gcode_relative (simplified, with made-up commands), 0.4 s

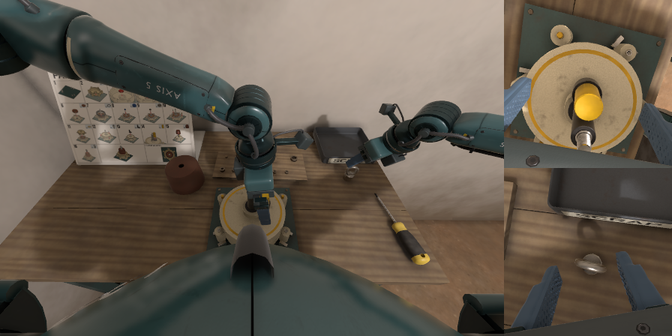R 490 -318 91, 38 13 -91, 34 -94 1, 56. L 338 -27 136, -1 -15 -99, -100 1 1, 110. Base. Head 0 49. Camera 108 0 490, 66 0 -75, 0 -100 0

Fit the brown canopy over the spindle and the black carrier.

T2 G91 G1 X12.6 Y20.4 Z48.3 A-1.5 B-0.1 C1.6 S110.0
